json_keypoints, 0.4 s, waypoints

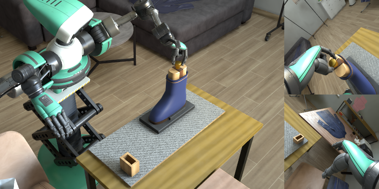R 443 -390 378, 0 0 -100, 100 0 0, 96, tips 15 -12 123, 21 106 124, 4 106 125, -13 107 122, -28 104 102. L 534 297 317, -1 -2 -100, -34 -94 2, 8, tips 3 -31 124, 30 -63 126, 7 -44 69, -10 -41 62, -21 -41 56. Camera 1219 -923 1239, -46 63 -63, 80 59 0
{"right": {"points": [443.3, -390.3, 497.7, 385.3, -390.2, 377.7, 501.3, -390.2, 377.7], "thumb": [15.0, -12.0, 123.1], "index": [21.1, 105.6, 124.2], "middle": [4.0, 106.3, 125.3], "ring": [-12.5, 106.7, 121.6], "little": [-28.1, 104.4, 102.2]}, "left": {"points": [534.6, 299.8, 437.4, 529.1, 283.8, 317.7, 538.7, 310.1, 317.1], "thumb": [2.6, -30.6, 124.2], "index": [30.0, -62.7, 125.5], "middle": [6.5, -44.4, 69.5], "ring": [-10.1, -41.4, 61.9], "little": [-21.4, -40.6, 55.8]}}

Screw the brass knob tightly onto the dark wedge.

{"right": {"points": [443.2, -389.9, 498.0, 385.2, -389.8, 378.0, 501.2, -389.9, 378.0]}, "left": {"points": [534.6, 300.2, 436.9, 528.9, 283.5, 317.3, 539.0, 311.3, 316.5], "thumb": [-2.9, -28.7, 124.3], "index": [33.5, -64.8, 125.6], "middle": [6.5, -44.6, 68.9], "ring": [-10.1, -41.4, 62.0], "little": [-21.0, -40.6, 55.8]}}
